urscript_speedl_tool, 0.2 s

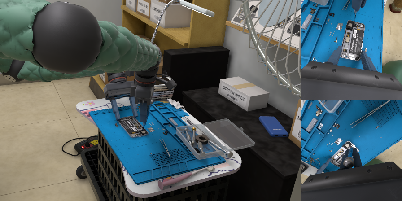R 10 544 1012, 0 100 0, -12 0 -99, 10. L -50 594 1111, 30 74 -60, -89 0 -45, 57. Base. Camera 618, 3 43 90, 100 -6 0

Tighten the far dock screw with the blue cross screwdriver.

speedl(in_tool([0.003, -0.007, 0.002, 0.00, -0.01, -2.01]), a=5) # right
rq_move(254) # right
speedl(in_tool([0.000, 0.000, 0.000, 0.00, 0.00, 0.00]), a=5) # left
rq_move(124) # left
set_base([0.000, 0.000, 0.00])
